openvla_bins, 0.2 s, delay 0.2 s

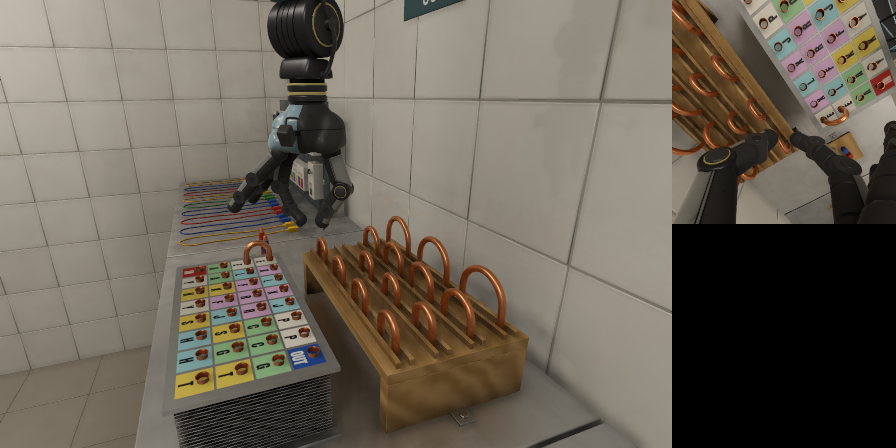R -42 -16 632, 1 95 33, -95 -10 30, 15, tips 0 -20 176, 30 125 157, 0 18 178, -30 125 157. Camera 382, -2 -95 -32

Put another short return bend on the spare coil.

141 131 126 127 100 118 26 128 128 128 128 128 128 128 128 128 128 128 128
